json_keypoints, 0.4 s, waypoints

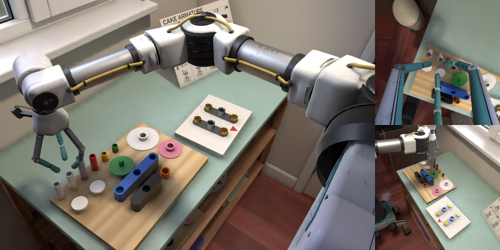R 639 7 150, -1 0 -100, -6 -100 0, 34, tips 0 -24 200, 20 12 199, -20 12 199. Base. Camera 86 277 830, 39 -62 -69, -81 -58 7
{"arm": {"points": [640.2, 7.1, 269.7, 640.9, 33.6, 149.6, 637.6, -20.3, 149.9], "thumb": [0.0, -23.6, 199.6], "index": [20.2, 11.9, 199.3], "middle": [-20.0, 11.6, 199.2]}, "base": [0.0, 0.0, 0.000]}

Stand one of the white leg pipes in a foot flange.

{"arm": {"points": [648.4, 43.3, 239.3, 649.3, 71.0, 119.5, 647.0, 17.0, 119.1], "thumb": [0.0, -23.3, 199.3], "index": [20.4, 12.1, 199.4], "middle": [-20.3, 11.8, 199.3]}, "base": [0.0, -0.1, 0.000]}
